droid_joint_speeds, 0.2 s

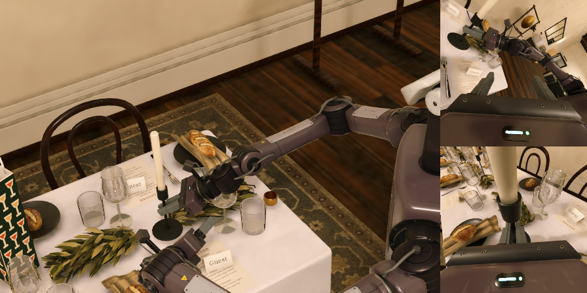R joints 64 40 -79 81 -15 -31 -94, 742 -140 175, 84 19 -50, 22 -98 0, 8. L joints 78 42 -74 70 -59 58 -93, 573 71 323, -15 -95 -26, -65 -11 75, 84. Torso joints 711. Camera 167 1228 1540, 22 -75 -62, -97 -24 -5

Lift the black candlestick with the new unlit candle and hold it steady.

[0.18, 0.25, 0.11, 0.32, -0.41, 0.51, -0.09, 1.00, -0.21, -0.31, 0.03, -0.51, 0.02, 0.19, 0.32, 0.33, 0.000]
